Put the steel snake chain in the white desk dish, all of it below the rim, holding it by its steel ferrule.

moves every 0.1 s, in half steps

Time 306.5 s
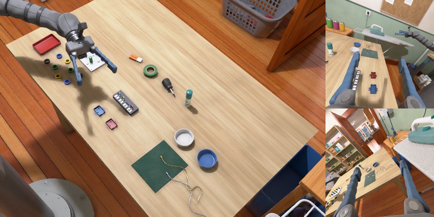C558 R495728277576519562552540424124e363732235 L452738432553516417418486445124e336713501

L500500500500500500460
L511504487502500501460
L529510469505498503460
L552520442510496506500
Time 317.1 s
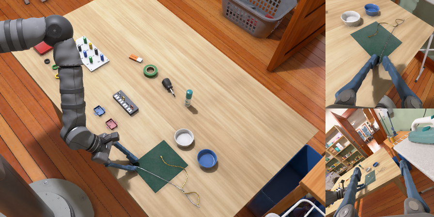C558 R495728277576519562552540424124e363732235 L486786368573567488484500401017e426684435

L492504502e494526522
L498508501e493530521
Le493532521
L500508500e493532521
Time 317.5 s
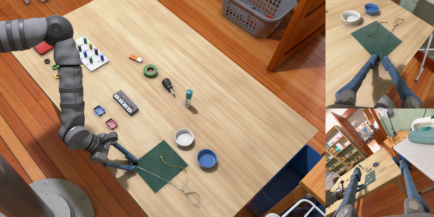C558 R495728277576519562552540424124e363732235 L485786368574567488484500401017e425688439

Le493530519
L500508500500500500492
L500508500500500500492
L500508500500500500492
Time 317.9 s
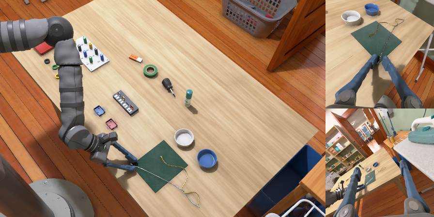C558 R495728277576519562552540424124e363732235 L485786368574567488484500401017e424691441

hold
hold
L501506502501500502491
hold
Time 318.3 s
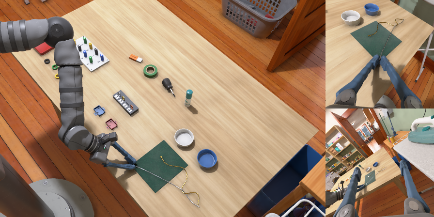C558 R495728277576519562552540424124e363732235 L485786368574566488484500401004e424691441

L501506502
hold
hold
L502498499e499504504
L506488498e496506509
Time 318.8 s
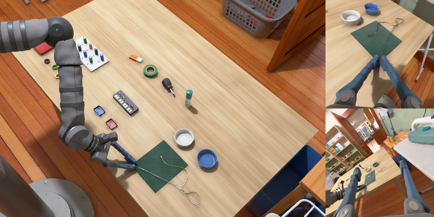C558 R495728277576519562552540424124e363732235 L485786368573567488484500401003e424691441

L511470495e494502516
L514450492e495486514
L520432488499502498500
L523418487
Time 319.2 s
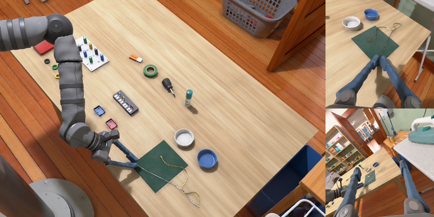C558 R495728277576519562552540424124e363732235 L487779367574567488483500401003e423690443

L525410485
L526406482499502498500
L526406482
L526406482499502498500
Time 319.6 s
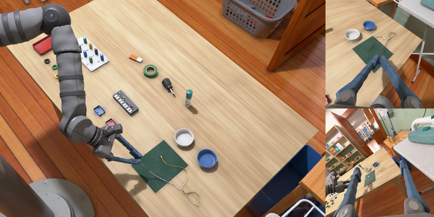C558 R495728277576519562552540424124e363732235 L491765365574566487483500402003e424680443

L526406482
L524406483499502498500
L527406484
L527408484499502498500
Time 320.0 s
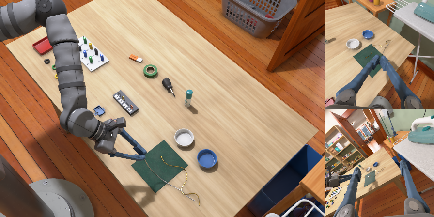C558 R495728277576519562552540424124e363732235 L495750362574565486482500402003e423670441

L527406484
L527406484499502498500
L524406483
L524406483499502498500
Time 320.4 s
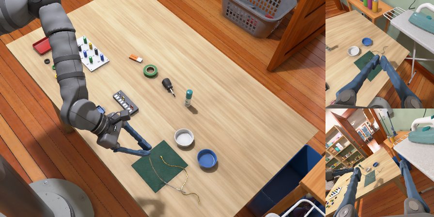C558 R495728277576519562552540424124e363732235 L499736360575565485481500402003e421660440

L526406482499502498500
L526406482499502498500
L526406482499502498500
L527406484499502498500
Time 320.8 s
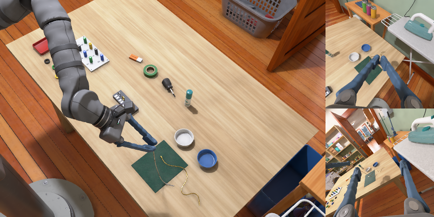C558 R495728277576519562552540424124e363732235 L503722357575564485480500402003e419651437

L526406482499502498500
L525408485499502498500
L527414493
L531426506499502498500
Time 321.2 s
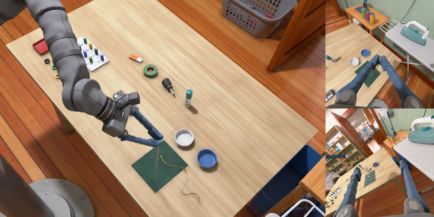C558 R495728277576519562552540424124e363732235 L507708355576563484479500402003e417645435

L537440529499502498500
L545454552499502496500
L552470575
L557484594499502498500
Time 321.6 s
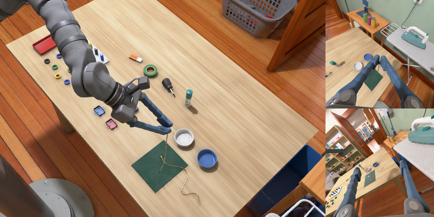C558 R495728277576519562552540424124e363732235 L514701363576562483478500402003e415644439

L563494609499502498500
L566498619499502498500e490534563
L567500621499502498500e491536558
L564500617499502498500e492536552
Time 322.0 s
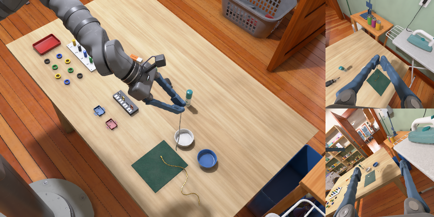C558 R495728277576519562552540424124e363732235 L524701380576562482477500403003e414649448

L558500606e495536543
L551500594e497532534
L538500570
L528500550
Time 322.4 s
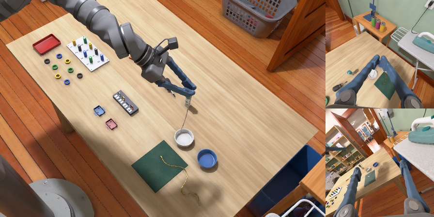C558 R495728277576519562552540424124e363732235 L531701393576562481476500403003e413654454

L516500529
hold
hold
hold
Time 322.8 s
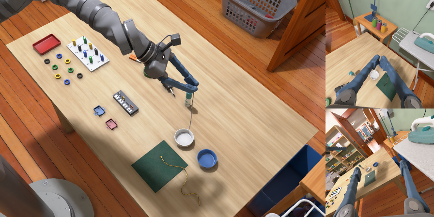C558 R495728277576519562552540424124e363732235 L533701396577562481476500403003e414656455

hold
hold
hold
hold
